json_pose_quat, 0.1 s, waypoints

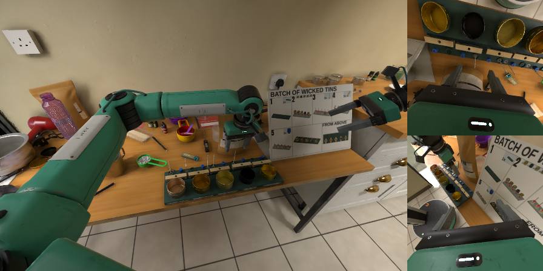R 697 -265 233, 3 77 -64, 100 -4 0, 100. L 604 44 106, 12 7 -99, -50 87 0, 63. Base. Head 18 38. Camera 138 25 517, 75 24 -62, 31 -95 0
{"right": {"position": [0.697, -0.265, 0.233], "rotation": [0.295, -0.654, -0.626, -0.306], "gripper": 0.100}, "left": {"position": [0.604, 0.044, 0.106], "rotation": [0.066, -0.256, 0.964, 0.018], "gripper": 0.063}, "base": [0.000, 0.000, 0.000], "head": [0.313, 0.662]}

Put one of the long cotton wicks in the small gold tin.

{"right": {"rotation": [0.293, -0.653, -0.629, -0.304]}, "left": {"position": [0.604, 0.044, 0.102], "gripper": 0.059}, "head": [0.311, 0.663]}
